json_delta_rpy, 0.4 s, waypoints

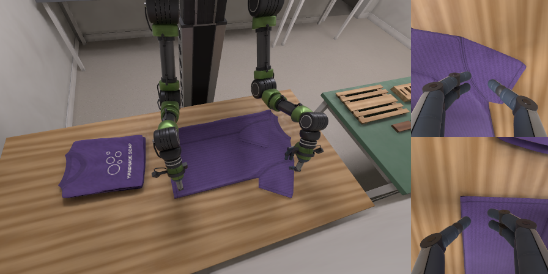R 620 -307 892, 0 0 -100, -99 -10 0, 30, tips 0 -24 145, 12 23 146, -12 23 146. L 680 214 899, 0 0 -100, 95 -30 0, 30, tips 0 24 146, 12 -23 147, -12 -23 147. Base. Camera 892 -325 1663, -49 22 -84, 29 95 8

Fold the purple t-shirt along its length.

{"right": {"position": {"x": 32.6, "y": 0.9, "z": -35.6}, "rotation": {"roll": 0.1, "pitch": -0.3, "yaw": 0.5}, "thumb": {"thumb_x": 0.0, "thumb_y": -0.3, "thumb_z": 0.1}, "index": {"index_x": 0.0, "index_y": 0.1, "index_z": 0.0}, "middle": {"middle_x": 0.0, "middle_y": 0.3, "middle_z": 0.1}}, "left": {"position": {"x": 102.2, "y": -27.1, "z": -43.4}, "rotation": {"roll": -0.2, "pitch": 0.2, "yaw": -2.1}, "grip": 0.24, "thumb": {"thumb_x": 0.0, "thumb_y": 0.3, "thumb_z": 0.1}, "index": {"index_x": 0.0, "index_y": -0.3, "index_z": 0.3}, "middle": {"middle_x": 0.0, "middle_y": -0.1, "middle_z": 0.2}}}
